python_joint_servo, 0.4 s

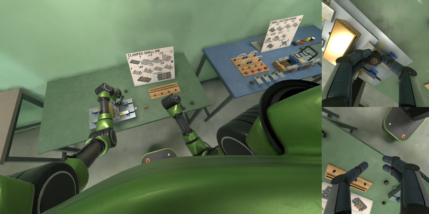R joints -16 -12 118 -36 -87 -119, 417 -193 173, 0 0 -100, -64 76 0, 32, tips 0 -25 145, 12 24 146, -12 24 146. L joints 2 22 64 28 -69 119, 622 211 92, -9 11 -99, 59 -79 -14, 21, tips 0 20 145, 12 -16 146, -12 -20 147. Torso joints 833. Base. Camera 93 -15 957, 42 -11 -90, -25 -97 0
right.servo_j([-0.273, -0.207, 2.053, -0.624, -1.520, -2.070])
right.gripper.move(0.032)
right.move_thumb(0.000, -0.025, 0.145)
right.move_index(0.012, 0.024, 0.146)
right.move_middle(-0.012, 0.024, 0.146)
left.servo_j([0.040, 0.390, 1.120, 0.483, -1.212, 2.071])
left.gripper.move(0.021)
left.move_thumb(0.000, 0.020, 0.145)
left.move_index(0.012, -0.016, 0.146)
left.move_middle(-0.012, -0.020, 0.147)
torso.move(0.833)
base.move(0.000, 0.000, 0.000)

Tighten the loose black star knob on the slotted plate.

right.move_index(0.012, 0.025, 0.147)
left.servo_j([0.044, 0.520, 0.914, 0.516, -1.662, 1.160])
left.gripper.move(0.006)
left.move_thumb(0.000, 0.013, 0.143)
left.move_index(0.012, -0.011, 0.144)
left.move_middle(-0.012, -0.012, 0.145)
